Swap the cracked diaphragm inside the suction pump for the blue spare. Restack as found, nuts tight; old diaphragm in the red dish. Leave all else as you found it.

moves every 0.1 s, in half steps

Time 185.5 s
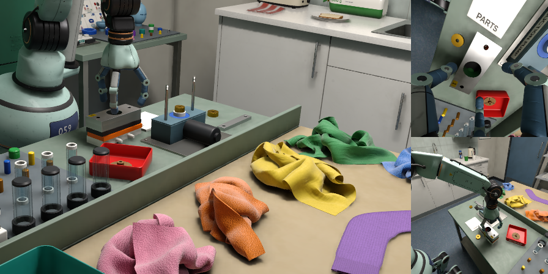C521 R454618608500600500581500442092t500446647i547527647m453527646e415519677

hold
hold
hold
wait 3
R502500499
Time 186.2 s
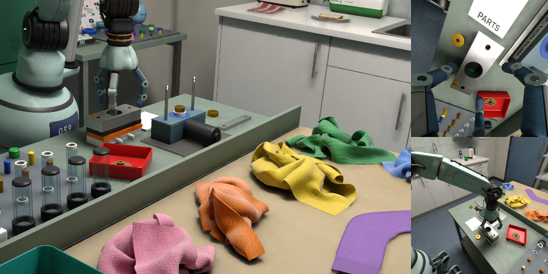C521 R453619608500600500581500442092t500446647i547527647m453527646e415519677

hold
R500502500
hold
hold
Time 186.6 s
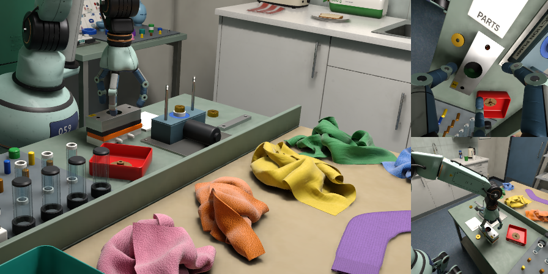C521 R453619608500600500581500442092t500446647i547527647m453527646e415519677

hold
R499516503
R498534505500502500500t500506500i495497500m505497500
R497540503t500512500i489494500m510494500
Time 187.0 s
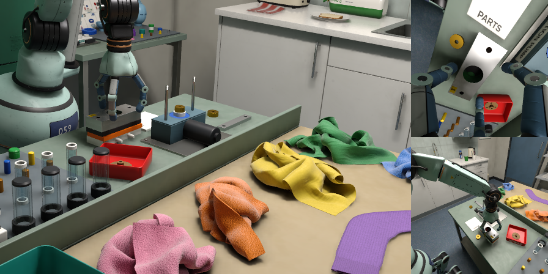C521 R453624609500600500581500441088t500449647i545526647m455526646e416520676

R498538501t500512500m510494500
R500524500t500503500i490494500m510494500
Rt500502500i497498500m503498500
R500502500t500510498i491493498m509494498
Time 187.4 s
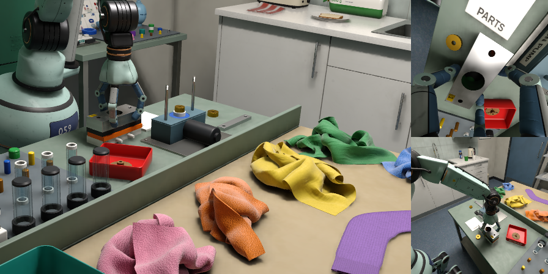C521 R453628609500600500581500441072t500453647i536522647m464522647e417521675

Rt500518496i485489495m515490495
Rt500518496i484488495m516488495
Rt500522495i484485494m516486495
R500496500t500523495i488485495m511485496
